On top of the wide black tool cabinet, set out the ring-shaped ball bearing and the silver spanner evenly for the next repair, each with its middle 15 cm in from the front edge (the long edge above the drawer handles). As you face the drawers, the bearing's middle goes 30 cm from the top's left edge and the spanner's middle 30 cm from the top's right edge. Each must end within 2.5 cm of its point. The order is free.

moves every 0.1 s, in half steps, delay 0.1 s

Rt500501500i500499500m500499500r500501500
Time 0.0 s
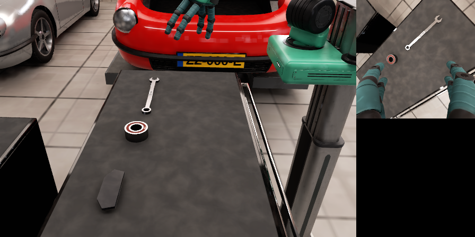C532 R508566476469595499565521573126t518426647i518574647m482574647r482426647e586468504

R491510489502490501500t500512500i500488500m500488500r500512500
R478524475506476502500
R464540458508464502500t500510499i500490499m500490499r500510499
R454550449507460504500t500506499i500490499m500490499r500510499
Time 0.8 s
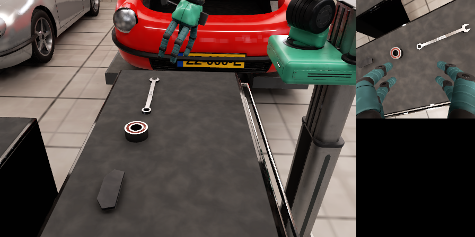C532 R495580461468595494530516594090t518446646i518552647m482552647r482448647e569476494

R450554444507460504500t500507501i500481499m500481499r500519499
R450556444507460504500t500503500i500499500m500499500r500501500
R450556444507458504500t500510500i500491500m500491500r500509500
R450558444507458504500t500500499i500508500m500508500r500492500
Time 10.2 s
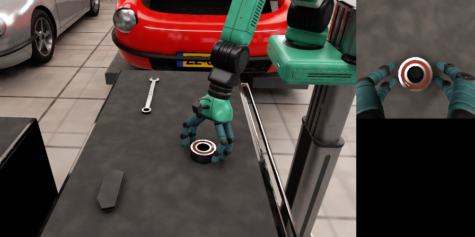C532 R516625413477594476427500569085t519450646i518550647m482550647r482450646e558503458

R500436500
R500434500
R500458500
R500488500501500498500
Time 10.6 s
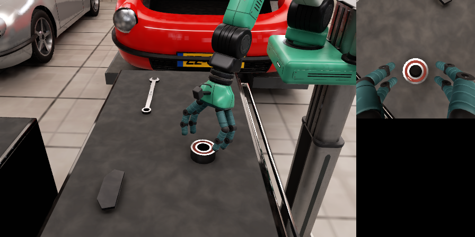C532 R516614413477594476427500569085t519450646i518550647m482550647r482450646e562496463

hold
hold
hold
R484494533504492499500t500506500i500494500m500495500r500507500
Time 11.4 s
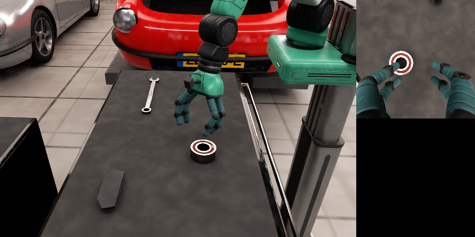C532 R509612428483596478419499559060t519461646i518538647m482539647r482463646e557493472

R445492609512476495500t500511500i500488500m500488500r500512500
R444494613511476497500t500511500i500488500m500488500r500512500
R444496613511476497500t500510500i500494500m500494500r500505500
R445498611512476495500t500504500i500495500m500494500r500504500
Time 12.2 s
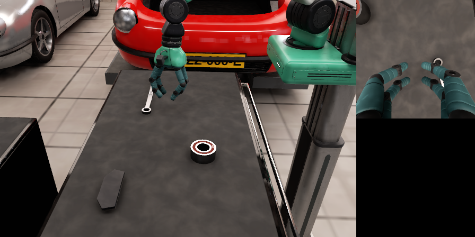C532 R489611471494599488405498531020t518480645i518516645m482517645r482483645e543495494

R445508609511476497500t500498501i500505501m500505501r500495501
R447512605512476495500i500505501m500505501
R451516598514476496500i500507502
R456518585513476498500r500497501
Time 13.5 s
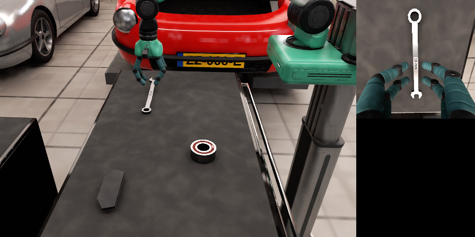C532 R475616500500600500400500505027t518478646i518521646m482522646r482478647e532504507

R501554498502500501500
R499552498
R500542500
R500532500
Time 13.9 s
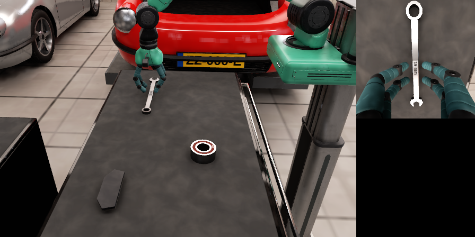C532 R475625500500600500400500505027t518478646i518521646m482522646r482478647e529510506

hold
R500508500
hold
hold
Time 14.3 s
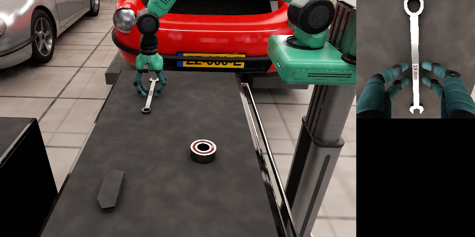C532 R475628500499600500400499505027t518478646i518521646m482522646r482478646e528511506

Rt500504500i500496500m500496500r500504500
hold
Rt500504500i500496500m500496500r500504500
Rt500504500i500496500m500496500r500504500
Rt500504500i500496500m500496500r500504500
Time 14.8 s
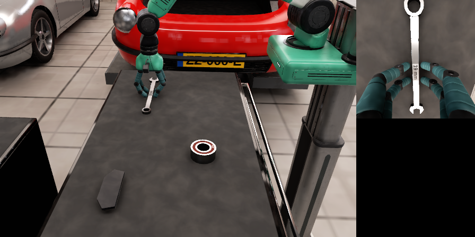C532 R475628500499600500400499505020t518482646i518518646m482518646r482482646e528511506

Rt500504500i500496500m500496500r500504500
Rt500504500i500496500m500496500r500504500
Rt500499500i500499500m500498500r500504500
Rt500506498i500491497m500491497r500509497
Rt500519491i500473486m500472486r500527486
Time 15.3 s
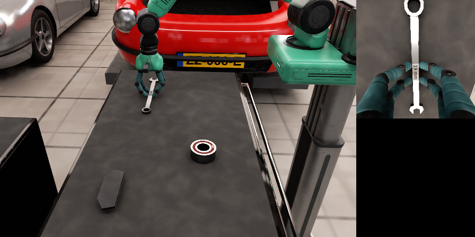C532 R475628500499600500400499505013t518485646i518514647m482514647r482486647e528511506

Rt500530482i500459472m500459472r500541472
Rt500532480i500457468m500456468r500543468
Rt500528482i500463473m500462472r500539472
Ri500462472m500462471r500540470
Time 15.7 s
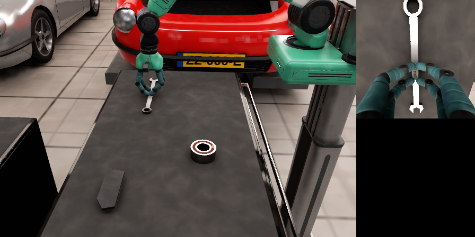C532 R475627500499600500400499505000t518493643i518508644m482508644r482490645e528511506

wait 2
R500500500
R502488499501498498500
R509468496
R514452496
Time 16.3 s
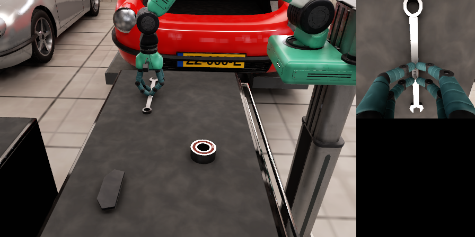C532 R475626500500600501400500505000t518493643i518509644m482508644r482489645e529510506

R512460495
R505480497
hold
hold
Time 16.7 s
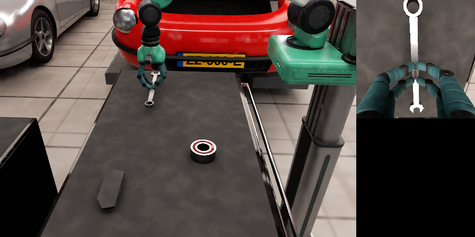C532 R477620499500600501400500504000t518493643i518509644m482509645r482489645e532505506

hold
R531496488
R560494474500502500500
R589492459
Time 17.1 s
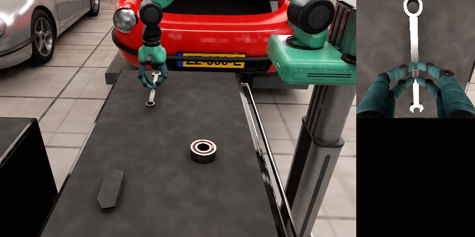C532 R482620497500600501400500505000t518493643i518509645m482509645r482490645e534503505

R600490456
R603492455
R603492455
R601496454
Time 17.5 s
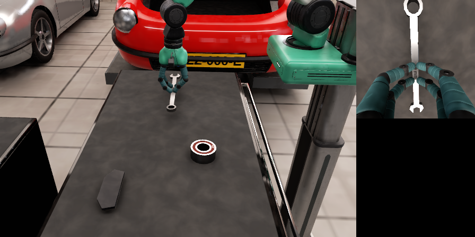C532 R498619490499600501400499505000t518493643i518509645m482509645r482490645e541496500

R598502456
R586514462498502499500
R569526470
R543534481
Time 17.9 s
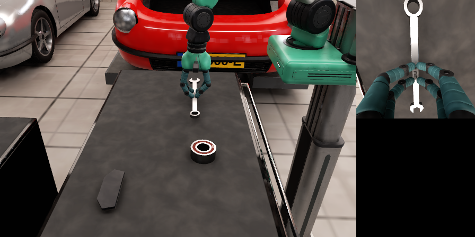C532 R516620482499600500400499506001t518493643i518509645m482509645r482490645e548490494

R522538490i500461470m500461469
R507530496
R504520499
hold
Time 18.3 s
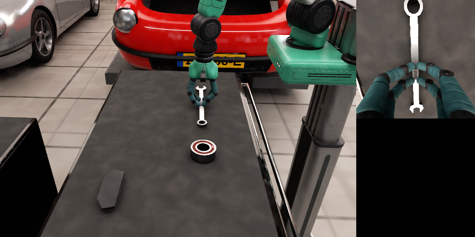C532 R520627479500600500400500506001t518493644i518509645m482509645r482490645e546493490

hold
hold
hold
R500502500t500521487i500465475m500465475r500536475
Rt500499498i500490493m500490493r500511493
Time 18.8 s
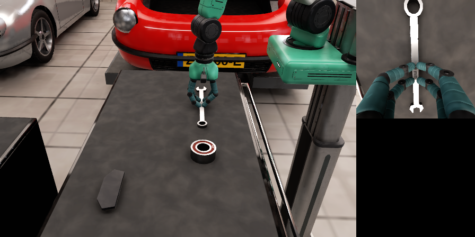C532 R520627479500600500400500506001t518492644i518509645m482509645r482490645e546494490

Rt500472503i500523502m500523502r500478502
Rt500465503i500536502m500536502r500465502
Rt500463502i500539503m500539503r500463502
Rt500484500i500521500m500521500r500480500
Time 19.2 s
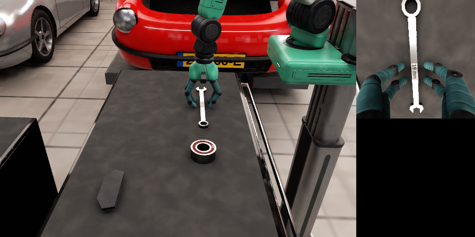C532 R520627479500600500400500506053t518463647i518533647m482533647r482466647e546494490

Rt500496500m500507499
Ri500501500
R500492500
R500480500r500501500
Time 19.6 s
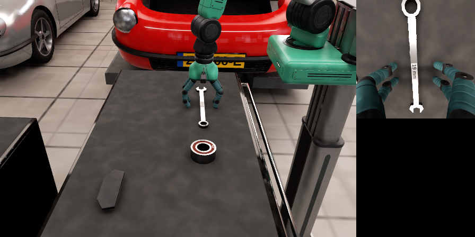C532 R520627479500600500400500506075t518454647i518546647m482545646r482454647e546494490

R502454501499500504500
R505422504494500513500
R515398506492500521500
R526388512491500524500
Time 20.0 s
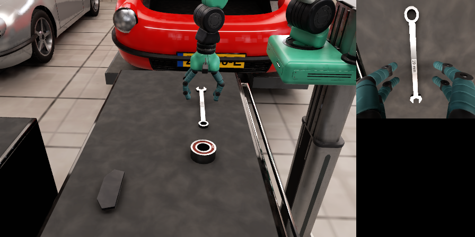C532 R521614480493600497400493506075t518454647i518546647m482545646r482455647e556484494

R532394513491500524500
R533404514489500522500
R533418514489500522500
R530436513489500522500
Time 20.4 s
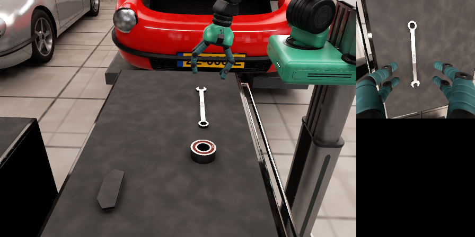C532 R526597482479597491402480507075t518454647i518546647m482545646r482455647e573473501

R522456509492500519500
R511478505
hold
R498500499500500500500
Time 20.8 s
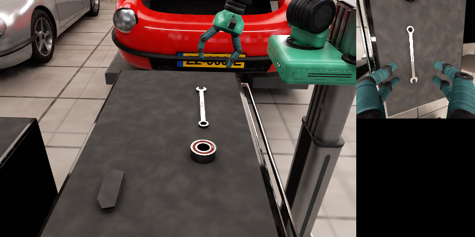C532 R529589483469594488405470508075t518454647i518545647m482545646r482455647e587467507

hold
hold
hold
hold
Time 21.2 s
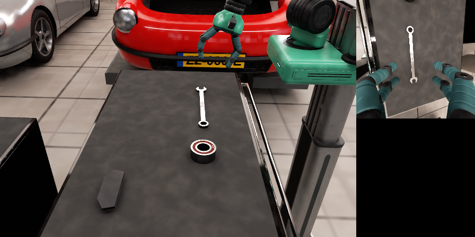C532 R529589483469594487405470508075t518454647i518545647m482545646r482455647e587467507

hold
hold
hold
hold
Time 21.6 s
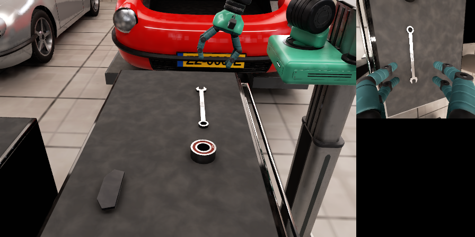C532 R529589483469594488405470508075t518454647i518545647m482545646r482455647e587467507

hold
hold
hold
hold
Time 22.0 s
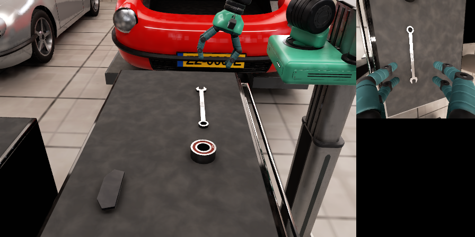C532 R529589483469594488405470508075t518454647i518545647m482545646r482455647e587467507

done
